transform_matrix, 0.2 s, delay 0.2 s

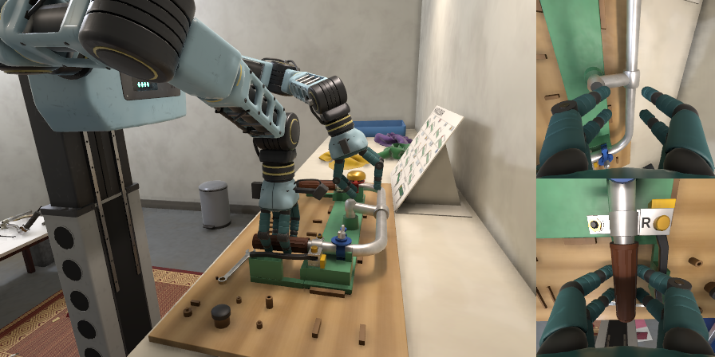R 394 -65 67, -2 -1 -100, -2 -100 1, 23, tips 19 -21 131, 19 19 131, -19 20 131, -19 -20 131. L 544 118 135, 37 0 -93, 93 -1 37, 40, tips 18 28 131, 19 -28 131, -19 -28 131, -19 28 131. Base. Camera 564 -635 364, -30 92 -26, 95 30 -6
right matrix: 1.000 -0.023 -0.016 0.394 -0.023 -1.000 -0.006 -0.065 -0.016 0.006 -1.000 0.067; gripper: 0.023; thumb: 0.019 -0.021 0.131; index: 0.019 0.019 0.131; middle: -0.019 0.020 0.131; ring: -0.019 -0.020 0.131
left matrix: 0.012 0.930 0.368 0.544 1.000 -0.012 -0.002 0.118 0.002 0.368 -0.930 0.135; gripper: 0.040; thumb: 0.018 0.028 0.131; index: 0.019 -0.028 0.131; middle: -0.019 -0.028 0.131; ring: -0.019 0.028 0.131
base: 0.000 0.000 0.000

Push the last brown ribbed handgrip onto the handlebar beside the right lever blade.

right matrix: 1.000 -0.024 -0.017 0.394 -0.024 -1.000 -0.006 -0.065 -0.016 0.006 -1.000 0.067; gripper: 0.009; thumb: 0.019 -0.017 0.130; index: 0.019 0.012 0.129; middle: -0.019 0.014 0.129; ring: -0.019 -0.013 0.129
left matrix: 0.014 0.927 0.374 0.571 1.000 -0.012 -0.007 0.064 -0.002 0.375 -0.927 0.095; gripper: 0.039
